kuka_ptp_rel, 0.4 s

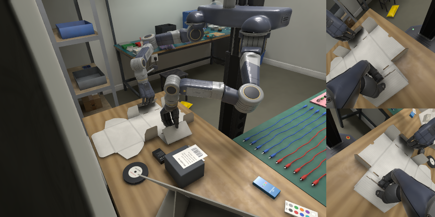R joints 36 80 -97 80 92 -73 -51, 484 -151 54, 2 -39 -92, -8 92 -39, 0, tips 16 41 124, 22 54 125, 4 53 125, -13 52 122, -28 55 110. L joints 35 64 -78 81 73 -89 -52, 483 150 55, 2 39 -92, 7 92 39, 0, tips 15 -37 123, 19 -50 125, 4 -50 124, -13 -49 123, -28 -52 110. Torso joints 541. Base. Camera 880 787 637, -39 -75 -54, -86 51 -7

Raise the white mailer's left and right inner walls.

R: PTP_REL {A1 -7.63, A2 5.16, A3 1.62, A4 -0.33, A5 1.19, A6 -4.04, A7 7.67}
L: PTP_REL {A1 -7.70, A2 5.14, A3 1.65, A4 0.00, A5 0.83, A6 -3.67, A7 8.14}
SET_base({forward 0.4, left -0.1, turn_left 0.01})
